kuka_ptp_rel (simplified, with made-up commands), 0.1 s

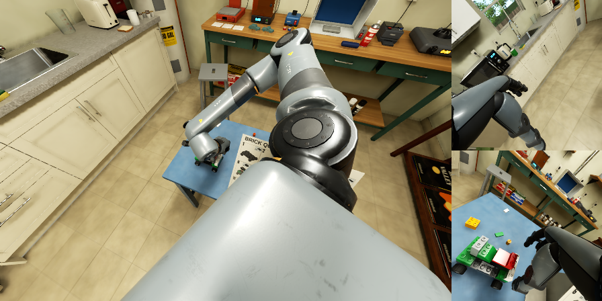R joints 66 74 -98 123 -131 89 -31, 369 -288 123, -1 1 -100, 25 -97 -2, 48, tips 17 2 124, 28 90 125, 6 44 72, -13 41 64. L joints -6 54 39 128 65 -98 11, 433 471 413, 1 0 -100, -100 0 -1, 96, tips 17 13 122, 29 -106 123, 6 -107 125, -18 -107 121. Torso joints 738. Base. Head -46 58. Camera 98 -50 719, 37 -39 -85, -72 -69 0

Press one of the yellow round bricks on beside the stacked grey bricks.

; hold
